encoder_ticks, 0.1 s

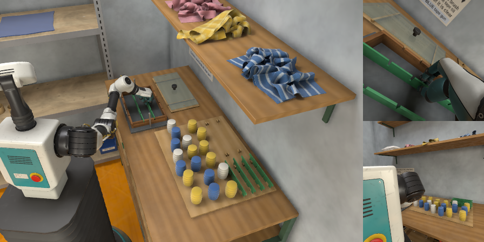R joints 54 -5 49 -42 -80 66, 678 -287 44, 8 -9 -99, 46 -88 12, 0, tips 16 40 123, 23 53 125, 6 52 125, -10 42 57, -21 38 54. Torso joints 320. Base. Camera -713 -611 1116, 76 6 -65, 9 -100 0
2666,1992,2605,1567,1139,2796,0,16,40,123,23,53,125,6,52,125,-10,42,57,-21,38,54,320,0,0,2048

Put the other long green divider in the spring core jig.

2663,1993,2598,1566,1146,2803,0,20,74,105,19,35,117,5,35,114,-11,42,56,-20,38,54,320,0,0,2048
